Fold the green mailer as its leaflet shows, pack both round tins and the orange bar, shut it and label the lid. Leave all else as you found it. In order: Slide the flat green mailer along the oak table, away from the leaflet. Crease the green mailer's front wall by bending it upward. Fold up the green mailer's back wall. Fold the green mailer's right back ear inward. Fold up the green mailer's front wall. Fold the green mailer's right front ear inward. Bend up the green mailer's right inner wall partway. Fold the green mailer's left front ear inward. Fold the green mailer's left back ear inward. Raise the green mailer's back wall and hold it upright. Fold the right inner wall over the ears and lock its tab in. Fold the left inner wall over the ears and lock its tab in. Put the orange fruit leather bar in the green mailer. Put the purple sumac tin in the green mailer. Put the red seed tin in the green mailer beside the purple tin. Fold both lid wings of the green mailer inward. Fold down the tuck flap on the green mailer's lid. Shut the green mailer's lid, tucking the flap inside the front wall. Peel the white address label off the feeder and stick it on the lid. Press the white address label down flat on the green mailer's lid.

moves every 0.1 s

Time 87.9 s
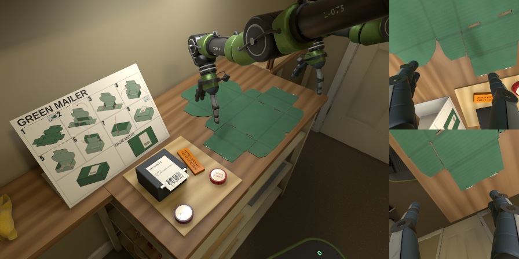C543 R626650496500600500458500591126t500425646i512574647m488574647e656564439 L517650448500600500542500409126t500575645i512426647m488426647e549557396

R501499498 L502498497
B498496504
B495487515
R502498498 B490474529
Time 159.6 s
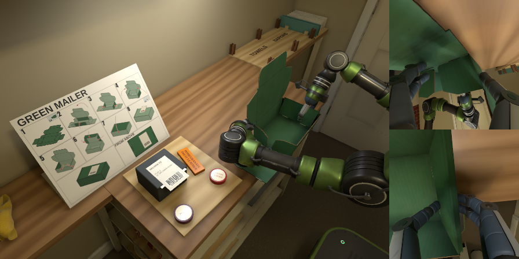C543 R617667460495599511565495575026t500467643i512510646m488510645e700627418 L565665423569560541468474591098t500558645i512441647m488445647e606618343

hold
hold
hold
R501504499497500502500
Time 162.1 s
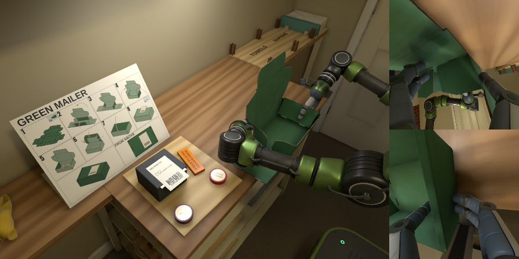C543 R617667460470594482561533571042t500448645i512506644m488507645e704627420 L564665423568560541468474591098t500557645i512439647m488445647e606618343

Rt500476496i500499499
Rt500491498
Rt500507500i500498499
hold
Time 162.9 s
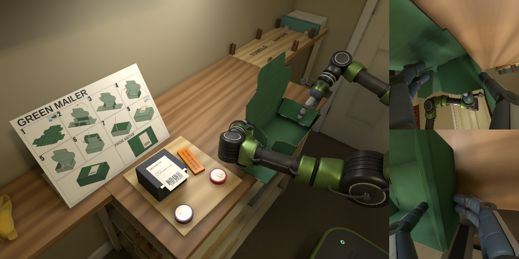C543 R617667460470594482561534571048t500443644i512507644m488508645e704627420 L564665423569560541468474591098t500557645i512439647m488445647e606618343

R508496492508502486500t500522501 L503504498502500501500
R511494489511503481500t500523500 L503506497
R513494488511504478500t500524499 L503507496502500502500
R514495487510505477500t500523498 L503507497502501503500
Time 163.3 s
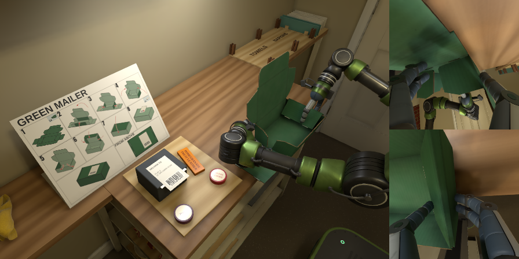C543 R621665457489599493568513572038t500454645i512509645m488509646e703628418 L565665422568560541468473591097t500558645i512443647m488445647e606618343

R515496487509506476500i500495498 L503507498502503503500
R515498488509508477500 L503506499503504503500
R514499488509510479500 L503506500503505504500
R512500490508514483500 L502505500503505504500
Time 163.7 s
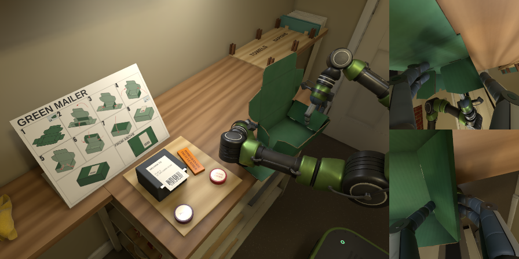C543 R624663453509600501574493566037t500456645i512510646m488510646e701627417 L566665422569561539471473592096t500558645i512446647m488445647e606618343

R510501491507517485500t500494501 L502505499503505504500
R508502494507521488500t500490501
R505503495506523489500t500488501m500493497
R502505496506524491500i500496498
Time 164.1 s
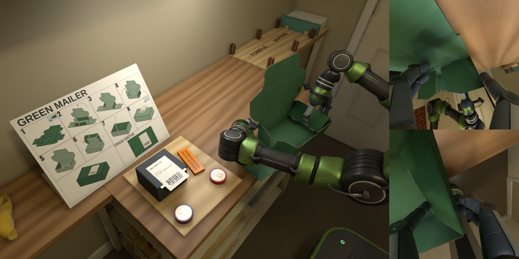C543 R627663451524597503586477546046t500445645i512506644m488510646e700627415 L566665422569562537475472593095t500558645i512447647m488445647e605617344

R500504497505524492500t500501501i500499500
R498504498505522493500t500511501
R497503500504520495500
R497503501503519495500
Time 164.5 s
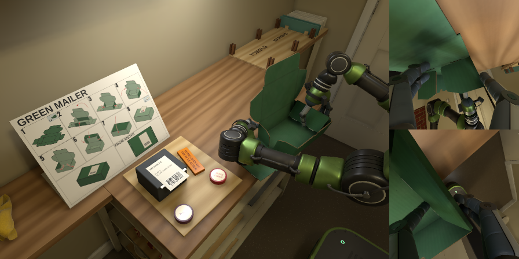C543 R626663450530595501592471526050t500445645i512508645m488517648e699627415 L566665422569562538475472593095t500558645i512447647m488445647e606617344

R497503503503519496500t500509501m500487495
hold
R499504502m501483494
R500504502502507498500t500508501m501481493
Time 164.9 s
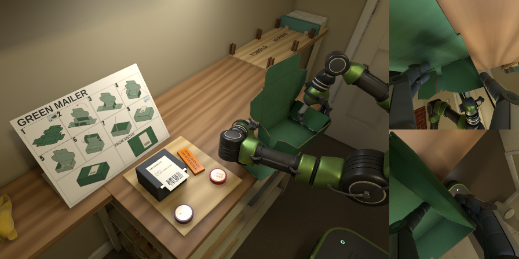C543 R625663450531595499594470516052t500445645i512509646m488520649e698627415 L566665422569562538475471593095t500558645i512448648m488445647e605617344

R500504502m501480493
Rm502480493
hold
R499504503502504498500t500507501i500502501m500493498 L500507500501500501500
R498504505502500499500 L499507500499497499500
R496504508502496500500 L497508500497495498500
